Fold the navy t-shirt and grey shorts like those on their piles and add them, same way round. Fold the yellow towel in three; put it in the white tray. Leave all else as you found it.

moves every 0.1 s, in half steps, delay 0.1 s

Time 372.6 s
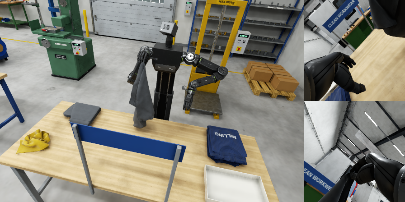C536 R494619525481542411491409459000t513538602i517549606m503547604r489543602l477544592e473688588 L586718536494599484537517591059t513497604i518425605m503425605r489424602l477422591e667663593

B510536487
B512544485
B514551483
B516556481
B517560479
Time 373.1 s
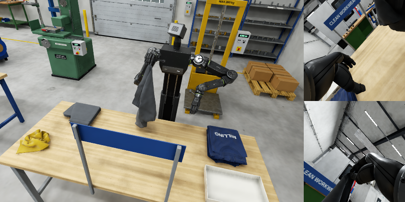C536 R509619516476542413489409459000t513538602i517549606m503547604r489543602l477544592e491688581 L602719522492599485542517589059t513497604i518425605m503425605r489424602l477422591e685663575

B518561479
B518562479
B517560480
B516558480
B515553482
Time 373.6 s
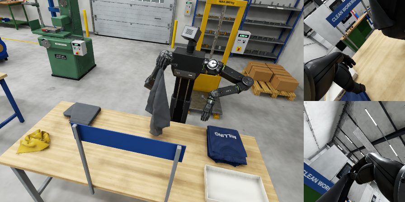C536 R528619504470542415486409460000t513538602i517549606m503547604r489543602l477544592e514688570 L621719503491599485548517586059t513497604i518425605m503425605r489424602l477422591e707663550

B513546484
B511538487
B508530490
B506521493
B503510496
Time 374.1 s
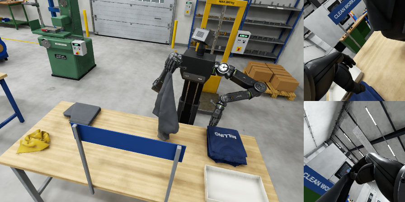C536 R538619496466542416485409461000t513538602i517549606m503547604r489543602l477544592e527688563 L631719491491599486552517584059t513497604i518425605m503425605r489424602l477422591e719663534

hold
hold
hold
hold
hold
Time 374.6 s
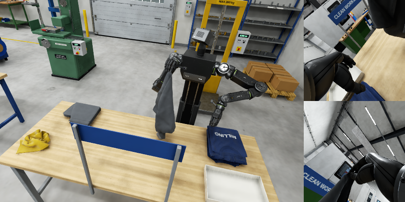C536 R538619497466542416484409461000t513538602i517549606m503547604r489543602l477544592e528688563 L630719491491599486552517583059t513497604i518425605m503425605r489424602l477422591e719663534

hold
hold
hold
hold
hold
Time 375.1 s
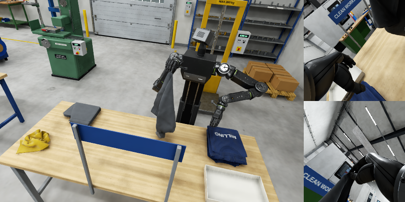C536 R538619496466542416484409461000t513538602i517549606m503547604r489543602l477544592e528688563 L631719491491599486552517584059t513497604i518425605m503425605r489424602l477422591e719663534

hold
hold
hold
R512498497
R525498486500498500500
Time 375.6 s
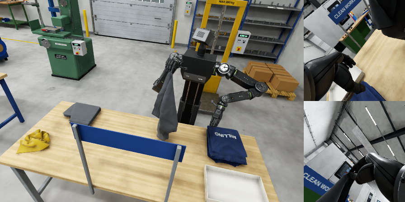C536 R539619496466542416484409461000t513538602i517549606m503547604r489543602l477544592e528688563 L631719491491599486552517584059t513497604i518425605m503425605r489424602l477422591e719663534

R547498472
R564498459500496500500
R579498449500494500500
R585498443498494500500
R587496441498492500500
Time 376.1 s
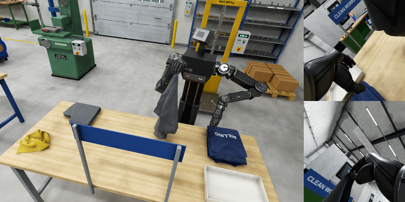C536 R550619487468543415485410460000t513538602i517549606m503547604r489543602l477544592e536686557 L631719491491599486552517584059t513497604i518425605m503425605r489424602l477422591e719663534

R585496441e537472469
R579498445500492500500e521462472
R575496446500492500500e504452472
R567498450500492500500e494446475
R562498453498492500500e490444477
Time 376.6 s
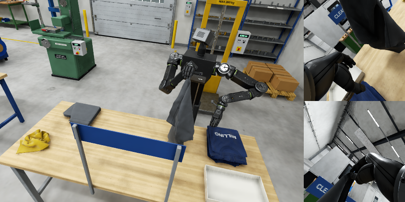C536 R566619475472542414487409459000t513538602i517549606m503547604r489543602l477544592e541679551 L631719491491599486552517584059t513497604i518425605m503425605r489424602l477422591e719663534

R556498457e498452480
R552498458500492500500e502452480
R547498462500492498500e502454482
R543498466500492498500e497450484
R537498471500492498500e493452487
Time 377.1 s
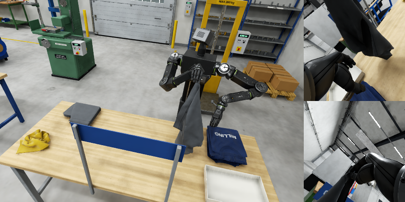C536 R577619466475542413489409459000t513538602i517549606m503547604r489543602l477544592e541670547 L631719491491599486552517584059t513497604i518425605m503425605r489424602l477422591e719663534

R530496477e493454489
R524496480500494500500e493460491
R518496483500494500500e495468493
R513498489500492500500e494482497
R508498495500492500500e496490500
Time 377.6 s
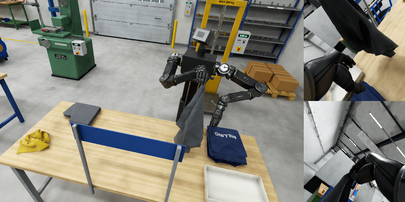C536 R583619461479543412490409459000t513538602i517549606m503547604r489543602l477544592e540662546 L631719491491599486552517584059t513497604i518425605m503425605r489424602l477422591e719663534

R502500498502494498500e496492500
R496502502504496498500e496500502
R490510505506498499500e492504503
R483520509508498499500
R475530510508500497500
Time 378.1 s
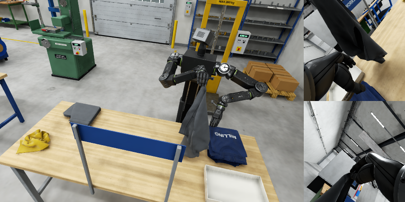C536 R582621460482545413491411456000t513538602i517549606m503547604r489543602l477544592e538662546 L631719491491599486552517584059t513497604i518425605m503425605r489424602l477422591e719663534

R469538511508500497500
R463548513508500497500
R459554512510500499500
R455560514510500499500
R453564514510500499500e461536529
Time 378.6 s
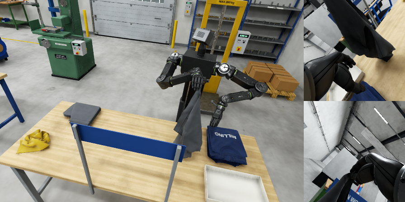C536 R576631462483551416490414450000t513538602i517549606m503547604r489543602l477544592e533668550 L631719491491599486552517584059t513497604i518425605m503425605r489424602l477422591e719663534

R448570516510500499500e457538534
R448572516508500499500e457538536
R446574517508500497500e462544539
R448574518510500497500e468550541
R448572518510500497500e472546542
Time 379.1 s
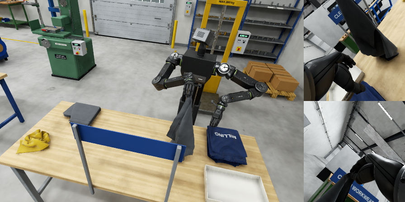C536 R566645464484556419489417445000t513538602i517549606m503547604r489543602l477544592e525677557 L631719491491599486552517584059t513497604i518425605m503425605r489424602l477422591e719663534

R450572518510502499500e470540542
R452568518510502499500
R454564516508500499500
R456560516508500497500
R456560516510500497500
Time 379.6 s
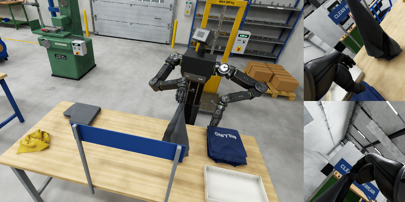C536 R557659467484561423488421440000t513538602i517549606m503547604r489543602l477544592e519684565 L631719491491599486552517584059t513497604i518425605m503425605r489424602l477422591e719663534

R456558516510500497500
R454558516510500499500
R452556518510500499500
R452558518510500499500e470510540
R454558518510500499500e470510540
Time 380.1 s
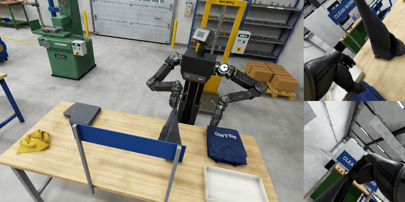C536 R548671469485567427487426435000t513538602i517549606m503547604r489543602l477544592e514688573 L631719491491599486552517584059t513497604i518425605m503425605r489424602l477422591e719663534

R456554518508502499500e473508538
R469540515506500499500
R481522510
hold
hold
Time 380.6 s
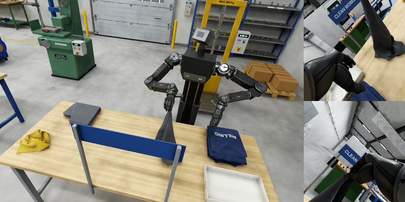C536 R542679472485570430486428432000t513538602i517549606m503547604r489543602l477544592e511689578 L631719491491599486552517584059t513497604i518425605m503425605r489424602l477422591e719663534

hold
hold
R487516509502502498500
R475534514504502498500
R466550519506502497500
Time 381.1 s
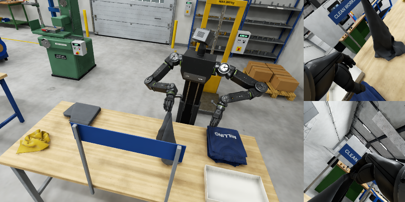C536 R541681472485571431485429431000t513538602i517549606m503547604r489543602l477544592e510689579 L631719491491599486552517584059t513497604i518425605m503425605r489424602l477422591e719663534

R464554521508500499500
R468556521508500497500
R474556524510500499500
R480556524510500499500
R488556525510500499500
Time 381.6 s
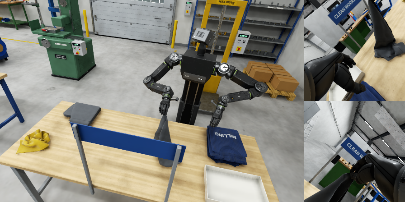C536 R535692476486575435484433427000t513538602i517549606m503547604r489543602l477544592e508692586 L631719491491599486552517584059t513497604i518425605m503425605r489424602l477422591e719663534

R494556528510500497500
R497554530510500497500e494510526
R499554534510500497500e494508526
R501554536510500499500e494508528
R503554538510500499500
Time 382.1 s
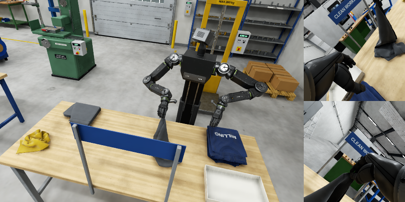C536 R535703481488579440483439423000t513538602i517549606m503547604r489543602l477544592e507694591 L631719491491599486552517584059t513497604i518425605m503425605r489424602l477422591e719663534

R504554543510500499500
R504554545510500497500
R506556547510500497500
R506554549510500497500
R508554551510500499500
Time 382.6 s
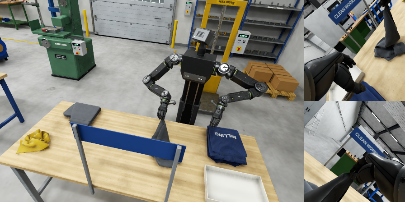C536 R536714490489583446482444419000t513538602i517549606m503547604r489543602l477544592e507697598 L631719491491599486552517584059t513497604i518425605m503425605r489424602l477422591e719663534

R505554553510500499500
R507554553510500499500
R507552553510500497500e495506536
R507550555510500497500e495504536
R509550555510500497500e495502536
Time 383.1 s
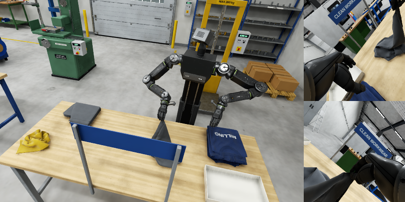C536 R537725499490587451482450415000t513538602i517549606m503547604r489543602l477544592e506699606 L631719491491599486552517584059t513497604i518425605m503425605r489424602l477422591e719663534

R509548555510500499500
R507548555510500499500
R509546557510500499500
R509546555510500497500
R507544555508500497500
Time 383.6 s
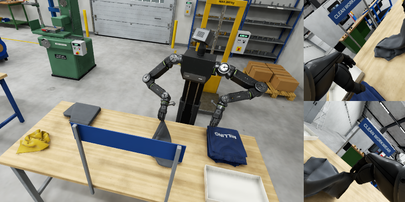C536 R539734510491590457481456412000t513538602i517549606m503547604r489543602l477544592e506700613 L631719491491599486552517584059t513497604i518425605m503425605r489424602l477422591e719663534

R509544555508500497500
R509542555508500499500
R509542555508500499500
R509542557508500499500
R511542557508500499500e499498534
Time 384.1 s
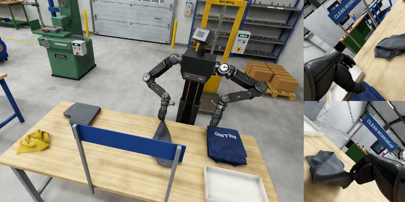C536 R541743520492592462481461410000t513538602i517549606m503547604r489543602l477544592e506700621 L631719491491599486552517584059t513497604i518425605m503425605r489424602l477422591e719663534

R511540559508500499500e499496532
R511538559506500499500e499496532
R511538559506500499500
R513538561506500499500
R513536561508500499500
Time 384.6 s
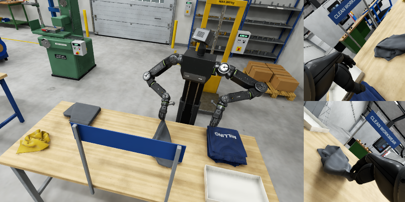C536 R543751532493594466480466408000t513538602i517549606m503547604r489543602l477544592e507700627 L630719491491599486552517584059t513497604i518425605m503425605r489424602l477422591e719663534

R513536563508500499500
R515536564508500499500
R515534564508500499500
R515534564508500499500
R513530559
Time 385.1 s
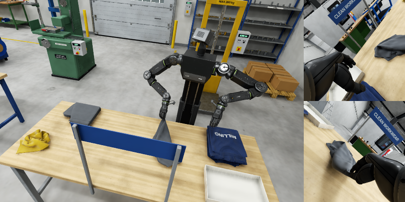C536 R546758544494596471480471407000t513538602i517549606m503547604r489543602l477544592e508699634 L631719491491599486552517584059t513497604i518425605m503425605r489424602l477422591e719663534

R511528555506500499500
R510522547
R509516537504500498500e497494512
R506510525
hold
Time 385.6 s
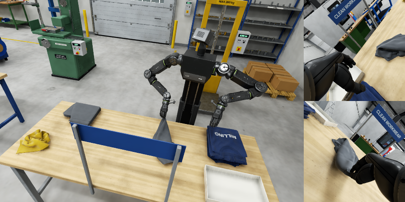C536 R548763552495596474480474406000t513538602i517549606m503547604r489543602l477544592e508698639 L631719491491599486552517584059t513497604i518425605m503425605r489424602l477422591e719663534

hold
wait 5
R502498500
hold
hold
R500500502
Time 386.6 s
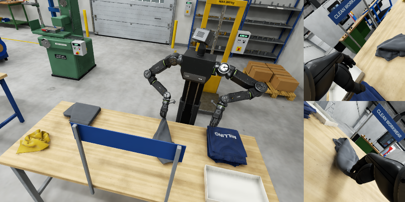C536 R548763552495597474480474406000t513538602i517549606m503547604r489543602l477544592e508698639 L631719491491599486552517584059t513497604i518425605m503425605r489424602l477422591e719663534

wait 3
L500498500t500498500i500501500m500501500r500501500l500501500
L505500488502498500500t500494500i500505500m500505500r500505500l500505501
L510500473502494498500l500505501
L518502449504490498500t500497500i500501500m500501500
L524502430506486497500t500492500i500504500m500502500
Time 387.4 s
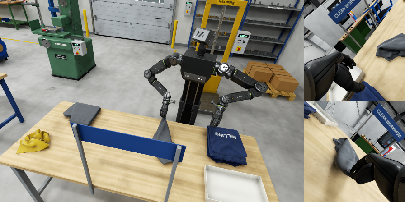C536 R548763552495597474480474406000t513538602i517549606m503547604r489543602l477544592e508698639 L631719488491599486551516585050t513492604i518429605m503429605r489429602l477427592e719663533

L530504410510482497500t500499500i500501500l500501500
L535506397510480495500t500501500i500501500
L538504389510478495500
L540504385510478495500
L540504385510478495500
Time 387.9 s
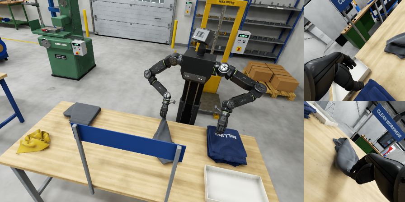C536 R548763552495597474480474406000t513538602i517549606m503547604r489543602l477544592e508698639 L637720470495600492541509591047t513490604i518431605m503430606r489429602l477428592e714664528

L540504385510478495500
L540506385510478495500
L538506387510478495500
L537504393510478495500e442508455
L535504403508480495500e440504455
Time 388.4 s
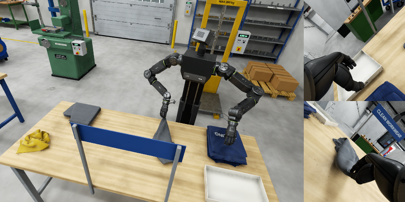C536 R548763552495597474480474406000t513538602i517549606m503547604r489543602l477544592e508698639 L645722447499600501527500596048t513491604i518431605m503430606r489429602l477428592e705667521

L529502420506484497500
L522502438504488496500
L513500463
hold
hold
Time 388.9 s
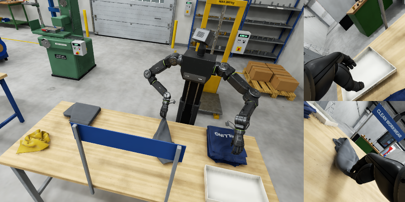C536 R548763552495597475480474406000t513538602i517549606m503547604r489543602l477544592e508698639 L650723433501600506518494598048t513491604i518431605m503430606r489429602l477428592e697667515

L502498500498498500500
hold
hold
hold
R502498500
R502498500500498500500 B500500498
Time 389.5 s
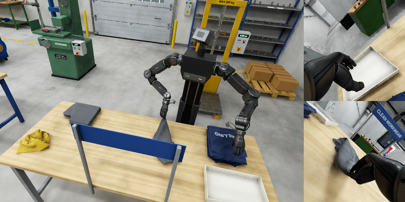C536 R548763552495597474480474406000t513538602i517549606m503547604r489543602l477544592e508698639 L650723433501600505517495598048t513491604i518431605m503430606r489429602l477428592e697667515

R504498498 B500500497
R504498496 B499500496
R505500494500498500500 B499500495
R507498493500496500500 B499500493
R507498491 B499500492
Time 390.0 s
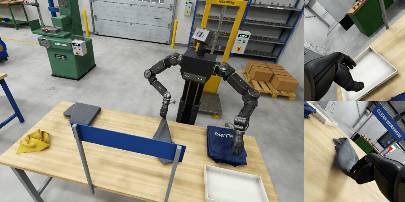C536 R548763553495597475480474406000t513538602i517549606m503547604r489543602l477544592e509699640 L647723432501600505519495598048t513491604i518431605m503430606r489429602l477428592e695667514

R509498489500496500500 B499500491
R509500487500494500500 B499499490
R511500487500494500500 B498499489
R511500485500494500500 B498500488
R514498483500494500500 B498500487
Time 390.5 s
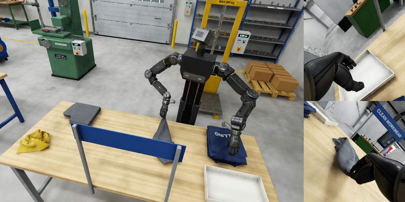C536 R548763553495597475479474406000t513538602i517549606m503547604r489543602l477544592e510700642 L640723432501600505523495597048t513491604i518431605m503430606r489429602l477428592e692667512

R516498481500492500500 B498500486
R518498477500492500500 B498500485
R516498477500492500500 B498500484
R518498475498492500500 B498499483
R518500474498490500500 B497499482
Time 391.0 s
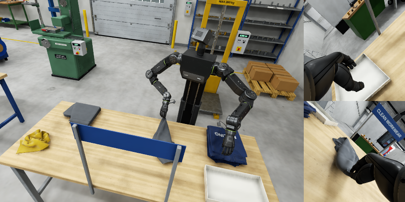C536 R548763553495597475479474406000t513538602i517549606m503547604r489543602l477544592e513702645 L631723432501600505528495596048t513491604i518431605m503430606r489429602l477428592e686667509

R520500474498490500500 L500498504 B497500481
R523498472500488500500 B497500480
R525498470500488500500 B497499479
R523498468500488500500 B497499478
R523498468500488500500 B497500478
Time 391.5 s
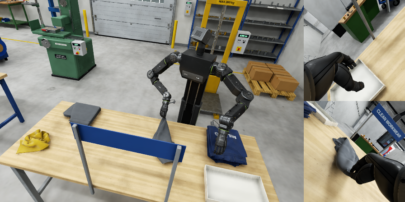C536 R548763553494597475479474406000t513538602i517549606m503547604r489543602l477544592e517705649 L618723433501600505535495594048t513491604i518431605m503430606r489429602l477428592e679667506

R523498468500488500500 B497500477
R525498466500488500500 B497499477
R527498464500488500500e500508458 B497499476
R525498464500488500500 B497500476
R527498462500486500500 B496500475
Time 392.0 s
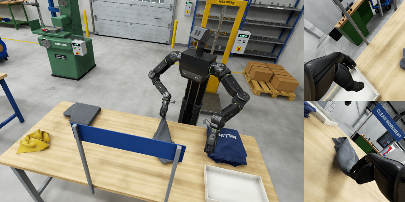C536 R548763553494597475479474406000t513538602i517549606m503547604r489543602l477544592e521707652 L603723435502600505542495590048t513491604i518431605m503430606r489429602l477428592e670667502

R527498462500486500500 B496499475
R529498462500486498500 B496499474
R527498464500486500500 B497500474
R527498462498486500500 B497500474
R530498460500486500500 B496499474
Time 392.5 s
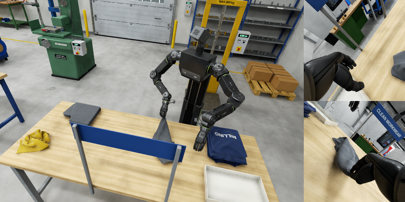C536 R547763553494597475479474406000t513538602i517549606m503547604r489543602l477544592e525709654 L587723439502600504551495586048t513491604i518431605m503430606r489429602l477428592e660667500

R530498458500486500500 B496499473
R530498460500486500500 B496500473
R529498462500486500500 B496500473
R530498460500486500500 B496499474
R530498460498486500500e494500453 B497499474
